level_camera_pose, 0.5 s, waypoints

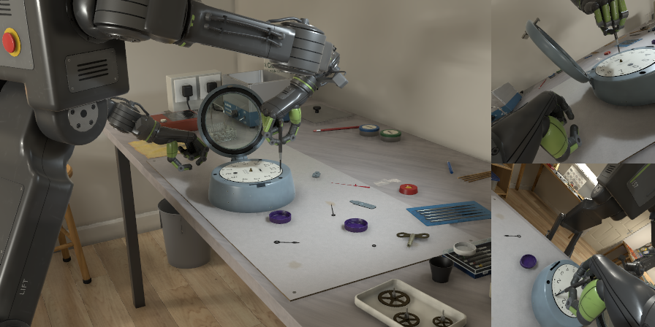R 57 427 1340, -12 99 0, -87 -11 -47, 0, tips 16 35 107, 19 53 108, 7 45 63, -10 43 56, -22 41 51. L -151 529 1493, 36 93 -8, -88 31 -37, 3, tips 17 -34 107, 18 -60 107, 6 -43 74, -10 -40 66, -21 -39 59. Base. Camera 554, -1 33 94, 100 4 0
R514607585488599500413489453000t500500500i500500500m500500500r500500500l500500500 L462632623536593492412531463003t500500500i500500500m500500500r500500500l500500500 B500500500

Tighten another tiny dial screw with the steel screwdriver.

R514607585488599500411489456000t502512493i503488491l501500501 Lm500500499
